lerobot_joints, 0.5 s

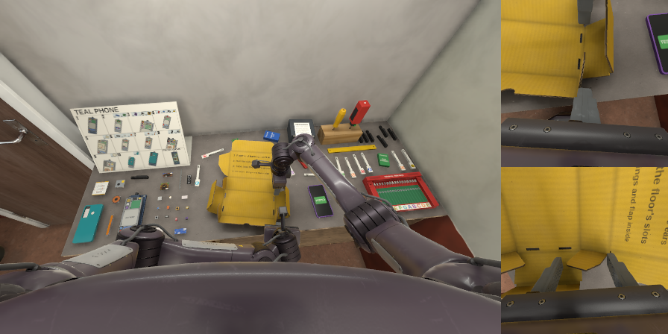R joints 34 9 -34 54 -68 -63 1, 514 -106 866, 0 0 -100, 100 0 0, 67. L joints 27 7 -100 83 26 -73 70, 343 -105 865, 54 -4 -84, -9 -100 0, 0. Torso joints 915. Base. Head 0 57. Camera 125 -1 1612, 54 0 -84, 0 -100 0
{"right_j1.pos": 33.8, "right_j2.pos": 9.3, "right_j3.pos": -34.1, "right_j4.pos": 53.8, "right_j5.pos": -67.7, "right_j6.pos": -62.9, "right_j7.pos": 0.7, "right_grip.pos": 61, "left_j1.pos": 27.2, "left_j2.pos": 7.1, "left_j3.pos": -99.9, "left_j4.pos": 83.0, "left_j5.pos": 25.9, "left_j6.pos": -73.0, "left_j7.pos": 70.4, "left_grip.pos": 0, "t1.pos": 915.2, "forward.pos": 0.0, "left.pos": 0.0, "turn_left.pos": 0.0, "pan.pos": 0.0, "tilt.pos": 57.3}

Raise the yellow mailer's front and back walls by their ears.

{"right_j1.pos": 32.7, "right_j2.pos": 9.5, "right_j3.pos": -33.4, "right_j4.pos": 55.3, "right_j5.pos": -68.3, "right_j6.pos": -63.6, "right_j7.pos": 2.6, "right_grip.pos": 61, "left_j1.pos": 26.7, "left_j2.pos": 7.2, "left_j3.pos": -98.7, "left_j4.pos": 81.7, "left_j5.pos": 25.1, "left_j6.pos": -71.3, "left_j7.pos": 70.1, "left_grip.pos": 0, "t1.pos": 915.1, "forward.pos": -0.1, "left.pos": 0.0, "turn_left.pos": 0.0, "pan.pos": 0.1, "tilt.pos": 57.3}
